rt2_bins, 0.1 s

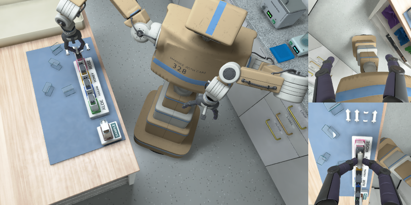R 120 -611 210, 0 0 -100, -64 76 0, 7, tips 0 -11 145, 0 13 146. L 270 84 311, 0 0 -100, 0 -100 0, 126, tips 0 75 146, 0 -74 147. Base. Camera 725 -76 1269, -40 -4 -91, -32 94 10

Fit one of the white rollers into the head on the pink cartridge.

0 128 128 128 128 128 128 255 128 128 128 128 128 128 128 128 128 128 128 128 0 128 128 128 128 128 128 128 128 128
